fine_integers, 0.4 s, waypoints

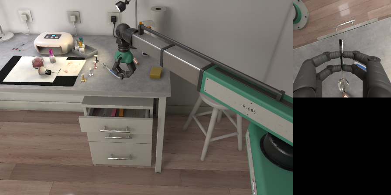R 722 -485 317, 1 7 -100, 99 -11 0, 3, tips 18 -11 130, 18 8 130, -18 7 130, -18 -8 129. Camera 379 615 1090, 15 -76 -63, -98 -20 1
72166,-48473,31695,-23063,-20611,-797,301,1836,-1053,13040,1842,848,13006,-1842,696,12963,-1842,-785,12946

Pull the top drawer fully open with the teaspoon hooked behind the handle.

71948,-48449,31820,-22580,-21449,-264,36,1840,-448,12702,1842,-145,12409,-1842,83,12626,-1842,-264,12648
